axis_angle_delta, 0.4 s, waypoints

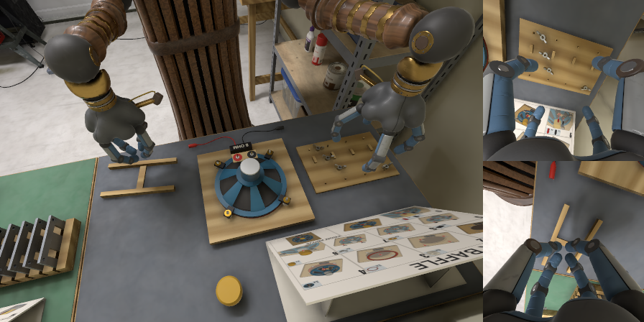R 382 -312 103, 0 0 -100, 76 -64 0, 17, tips 0 -18 179, 18 0 179, 0 18 178, -18 0 179. L 626 266 121, -1 0 -100, -78 63 1, 141, tips 0 84 179, 77 0 179, 0 -76 179, -77 0 179. Base. Camera 860 -173 621, -53 18 -83, 39 92 -4

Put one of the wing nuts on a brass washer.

right position: 0.0 0.0 0.0; thumb: 0.0 0.0 0.0; index: 0.0 0.0 0.0; middle: 0.0 0.0 0.0; ring: 0.0 0.0 0.0
left position: 3.0 5.4 -0.8; rotation: 0.04 -0.05 -1.00 3.2; gripper: 11.0; thumb: 0.0 -1.5 0.0; index: -1.9 0.0 0.0; middle: 0.0 1.9 0.0; ring: 1.9 0.0 0.0
base: 0.0 0.0 0.0
